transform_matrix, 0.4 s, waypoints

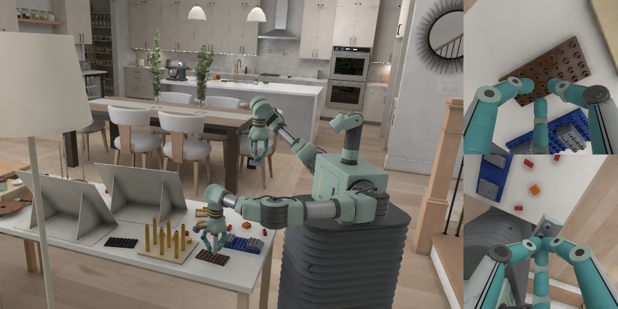R 330 -270 344, -1 0 -100, -56 -83 0, 0, tips 0 -7 147, 6 5 147, -6 5 147. L 561 -14 44, 0 0 -100, 82 -57 0, 20, tips 0 18 146, 16 -9 146, -16 -9 146. Base. Camera 799 1227 833, -22 -93 -29, -98 21 5
right matrix: 0.829 -0.559 -0.006 0.330 -0.559 -0.829 0.002 -0.270 -0.006 0.001 -1.000 0.344; gripper: 0.000; thumb: 0.000 -0.007 0.147; index: 0.006 0.005 0.147; middle: -0.006 0.005 0.147
left matrix: 0.574 0.819 -0.002 0.561 0.819 -0.574 -0.004 -0.014 -0.005 0.001 -1.000 0.044; gripper: 0.020; thumb: 0.000 0.018 0.146; index: 0.016 -0.009 0.146; middle: -0.016 -0.009 0.146
base: 0.000 0.000 0.000

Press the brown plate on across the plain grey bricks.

right matrix: 0.829 -0.559 -0.006 0.330 -0.559 -0.829 0.002 -0.270 -0.006 0.002 -1.000 0.344; thumb: 0.000 0.004 0.141; index: -0.006 -0.003 0.139; middle: 0.006 -0.003 0.139
left matrix: 0.574 0.819 0.007 0.562 0.819 -0.574 -0.001 -0.015 0.003 0.006 -1.000 0.019; gripper: 0.024; thumb: 0.000 0.019 0.146; index: 0.017 -0.010 0.146; middle: -0.017 -0.010 0.146
